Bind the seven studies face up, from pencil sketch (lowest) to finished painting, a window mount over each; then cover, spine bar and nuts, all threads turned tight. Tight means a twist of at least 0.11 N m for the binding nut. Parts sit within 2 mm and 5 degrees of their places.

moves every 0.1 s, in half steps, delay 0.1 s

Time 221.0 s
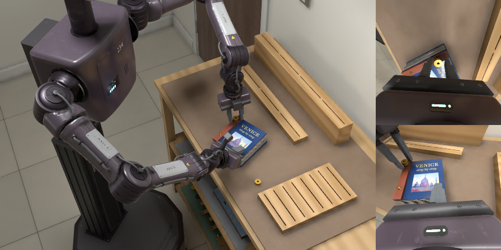C548 R527857540557552563574500433000e443777451 L524855574507600496594495534032e500753641

L496500499498400509500
L497498498499400507500e508508486
L498498499501400508500
L498498499502424507500
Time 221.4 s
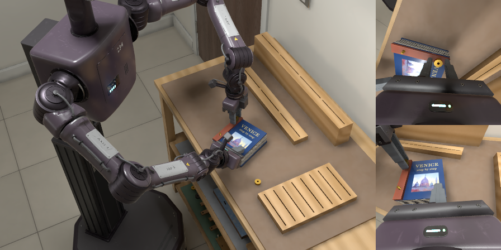C548 R527857540557552563574500433000e443777451 L524855574502600499544500590032e501755639

L497498500500464503500
hold
hold
hold
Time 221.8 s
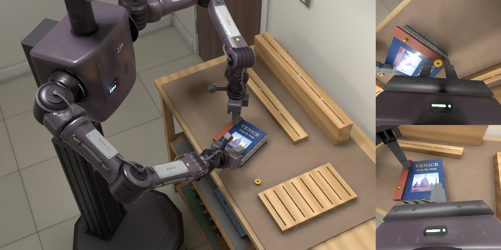C548 R527857540557552563574500433000e443777451 L524855574500600500520500598032e501756638

L498500499501500498495
hold
hold
hold
L498498499500500500495
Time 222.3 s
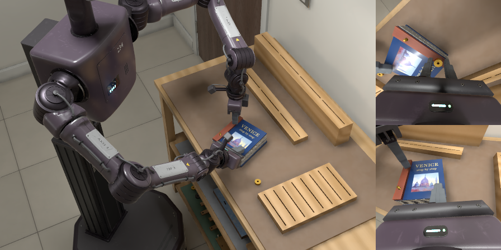C548 R527857540557552563574500433000e443777451 L524855574500600500520500598027e502756638

hold
L498498499500500500495
hold
hold
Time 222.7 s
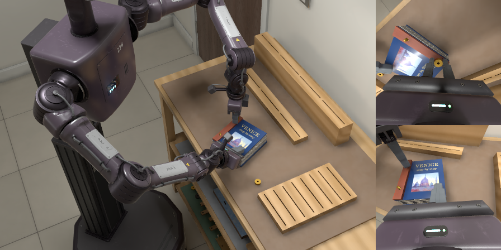C548 R527857540557552563574500433000e443777451 L524855574500600500520500598021e502756638

hold
L497498500500526500500
L497498500500570500500e506490492
L497498500500598500500
L497498500500608500500
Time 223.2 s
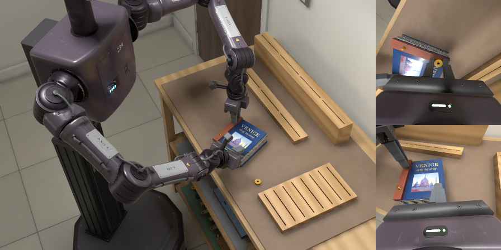C548 R527857540557552563574500433000e443777451 L524855574500600500552500585021e502755638

L498498499500610500500
L498498499500610500500e507490491
L498498499500610500500
L497498500500610500500
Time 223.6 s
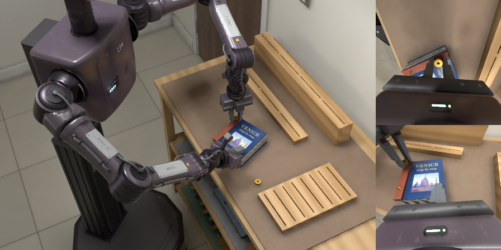C548 R527857540557552563574500433000e443777451 L524855574500600500598500519021e503753637

L497498500500610500500
L497498500500610500500e506488492
L497498500500610500500
L497498500500610500500
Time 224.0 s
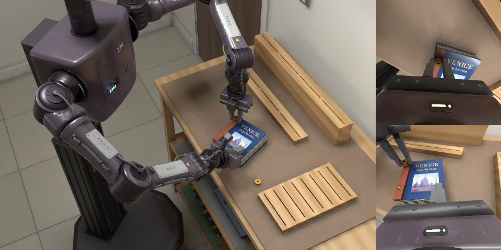C548 R527857540557552563574500433000e443777451 L524855574500600500580500439021e503751636

L497498500500610500500e507484491
L497498500500610500500
L497498500500610500500
L497498500500610500500
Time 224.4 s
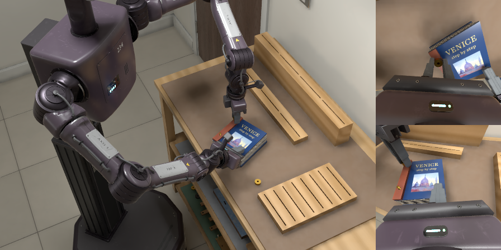C548 R527857540558552563574500433000e443777451 L524855574500600500519500402021e504748635

L497498500500610500500e507488488
L497498500500610500500
L497498500500610500500
Re502504504 L497498500500610500500e502500497
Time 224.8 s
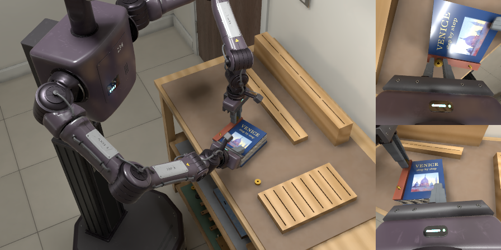C548 R527857540557552563574500433000e443777451 L524855574500600500432500427021e505745633

L497498500500610500500
Re500504503 L497498500500610500500e501502498
L497498500500610500500
L497498500500610500500
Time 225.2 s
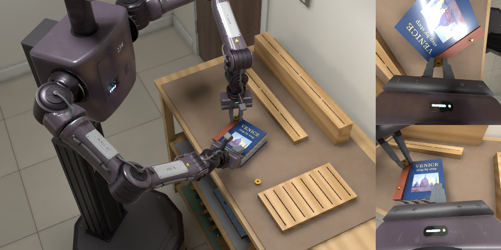C548 R527857540557552563574500433000e443778451 L524855574500600500400500502021e505745633

L497498500500610500500
L497498500500610500500
L497498500500586500500
L497498500500540500500
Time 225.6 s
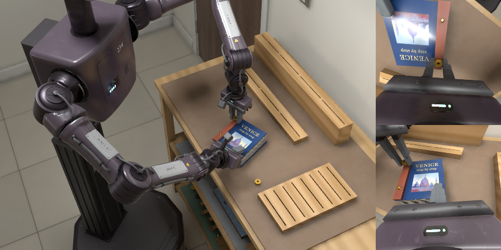C548 R527857540557552563574500433000e443778451 L524855574500600500433500574021e506743633

L497498500500510500500
hold
hold
L497498500500500500510
L497498500500500500507
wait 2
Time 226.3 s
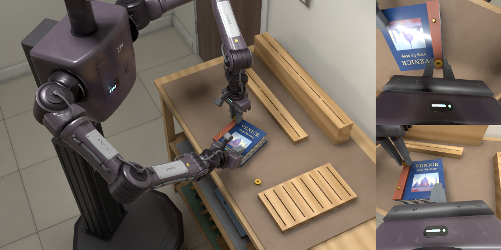C548 R527857540557552563574500433000e443778451 L524855574500600500441500580021e506743632

hold
hold
L500498497500474500500
L500498497500430500500
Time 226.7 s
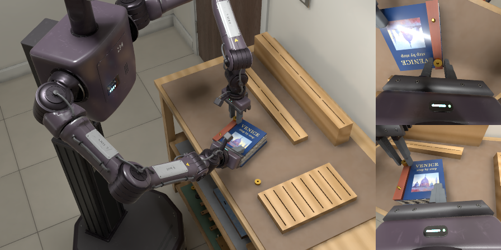C548 R527857540557552563574500433000e443778451 L524855575500600500440500580028e506743633

L497498500500400500500
L497498500500390500500e500510500
L498498499500388500500
L497498498500390500500
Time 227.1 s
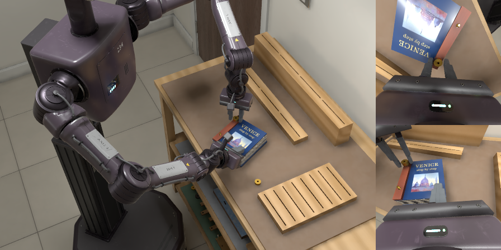C548 R527857540557552563574500433000e443778451 L524855574500600500404500526028e505745634

L496500499502390501500
L498498499500388500500
L500498500501388498500
L497498500501390498500e500508500
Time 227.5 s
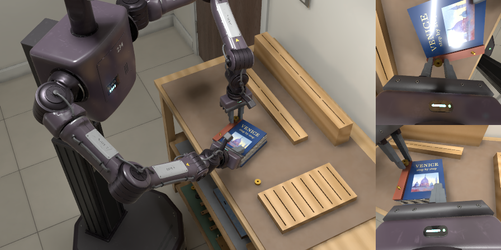C548 R527857540557552563574500433000e443778451 L524855574500600500416500445028e504748635

L497498500500390500500
L498498499500388500500
L498500499500388500500
L498500499500390500500e501510496
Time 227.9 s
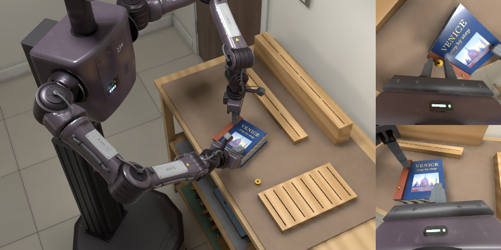C548 R527857540557552563574500433000e443778451 L524855574500600500486500401028e503751636

L497498500500390500500
L497498500500390500500
L496500499502390501500
L498498499500388500500e502506494
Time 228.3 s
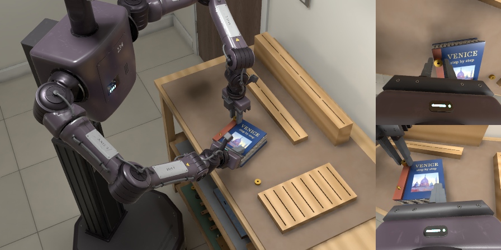C548 R527857540557552563574500433000e443778451 L524855574500600500564500423028e502753637

L498498499500388500500
L498498499500390500500
L497498500500390500500
L498498499500388500500
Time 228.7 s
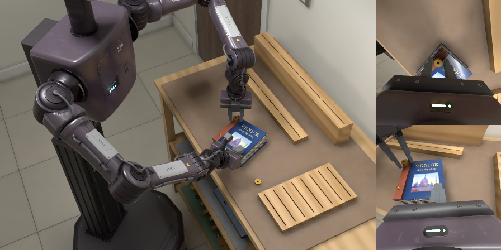C548 R527857540558552563574500433000e443778451 L524855574500600500599500487028e502755638

L496500499500390500500e501508496
L496500499500390500500
L498496499500390500500
L498498499502390501500
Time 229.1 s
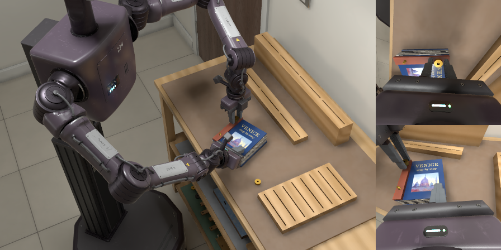C548 R527857540557552563574500433000e443778451 L524855574500600500568500573028e501757638

L498498499500414500500
L498500499500458500500
L498498499
hold
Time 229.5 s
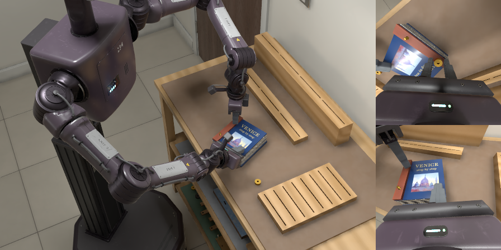C548 R527857540557552563574500433000e443778451 L524855574500600500515500599028e500759639

hold
L497498500500500500495
hold
hold
hold
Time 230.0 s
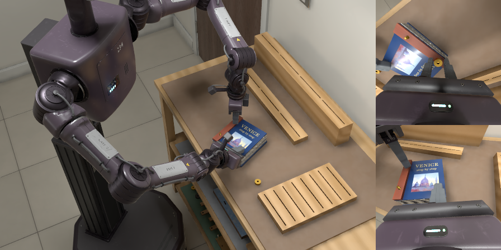C548 R527857540557552563574500433000e443778451 L524855574500600500514500599028e500759639

L498500499500500500495
hold
hold
hold
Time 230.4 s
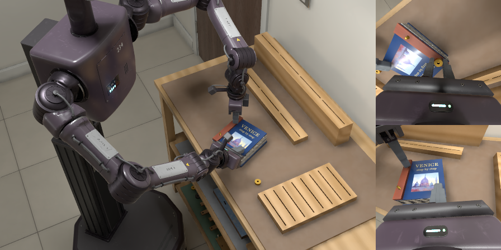C548 R527857540558552563574500433000e443778451 L524855574500600500514500599021e501759639

L497500500501526498495e506494492
L497500500501570498500
L498500499500600500500
L498500499500610500500
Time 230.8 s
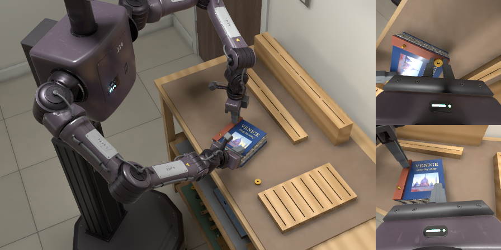C548 R527857540558552563574500433000e443778451 L524855574500600500547500588021e501758638

L497500500500612500500e506488495
L497500500500610500500
L497500500500610500500
L498500499500612500500
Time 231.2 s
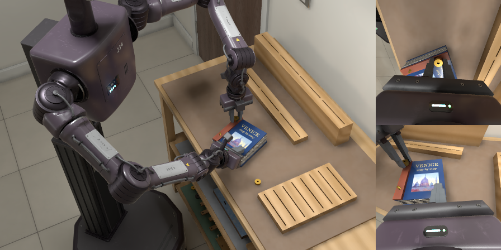C548 R527857540558552563574500433000e443778451 L524855574500600500597500524021e502756638

L498500499500610500500
L498500499500610500500e507490491
L497500500500612500500
L497500500500612500500
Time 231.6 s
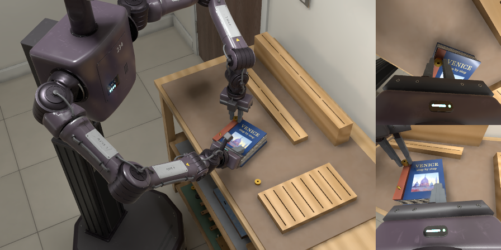C548 R527857540557552563574500433000e443778451 L524855574500600500582500443021e502754637

L497500500500610500500e507488491
L497500500500610500500
L497500500500610500500
L497500500500610500500
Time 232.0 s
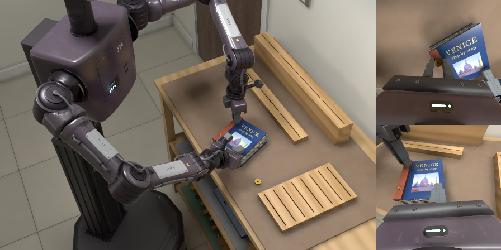C548 R527857540558552563574500433000e443778451 L524855574500600500512500401021e503751636

L497500500500612500500
L497500500500612500500e507486491
L497500500500610500500
L497500500500610500500
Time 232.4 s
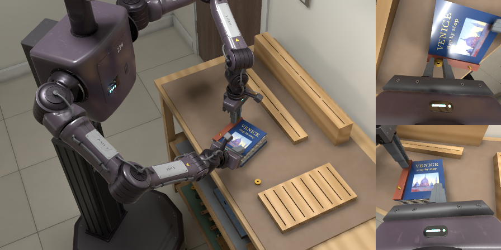C548 R527857540558552563574500433000e443778451 L524855574500600500434500425021e504749635

L497500500500610500500
L497500500500612500500e508484486
L497500500500612500500
L497500500500610500500
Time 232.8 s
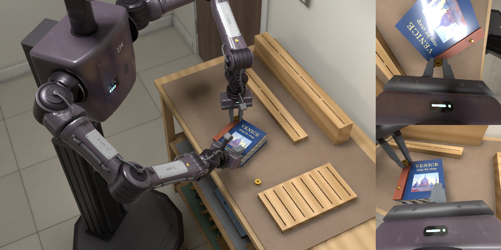C548 R527857540557552563574500433000e443778451 L524855574500600500400500500021e505746634

L497500500500610500500
L497500500500610500500
L497500500500586500500
L497500500500542500500
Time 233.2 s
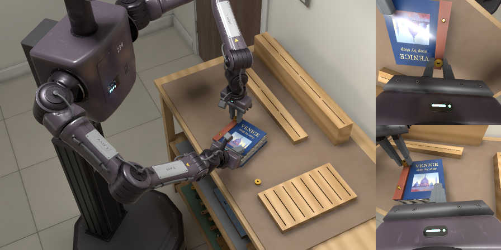C548 R527857540557552563574500433000e443778451 L524855574500600500431500572021e506744633

Le507494488
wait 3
L497500500500498500510
L497500500500500500507
hold
